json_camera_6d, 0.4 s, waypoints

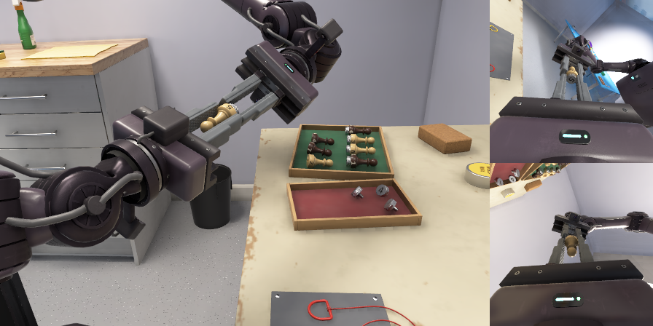R -29 -55 484, 58 -45 68, -80 -47 38, 26. L -12 -69 505, -60 50 -63, -69 -72 8, 19. Camera 350, -5 -90 -43
{"right": {"position": [-0.029, -0.055, 0.484], "rotation": [-0.146, 0.761, 0.632, -0.801, -0.466, 0.376], "gripper": 0.026}, "left": {"position": [-0.012, -0.069, 0.505], "rotation": [0.409, -0.482, -0.775, -0.689, -0.720, 0.084], "gripper": 0.019}}

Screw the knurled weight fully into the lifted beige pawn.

{"right": {"position": [-0.030, -0.055, 0.487], "rotation": [-0.738, 0.094, 0.668, -0.407, -0.852, -0.329], "gripper": 0.000}, "left": {"position": [-0.010, -0.069, 0.504], "rotation": [-0.308, -0.867, -0.393, -0.740, -0.041, 0.671], "gripper": 0.013}}
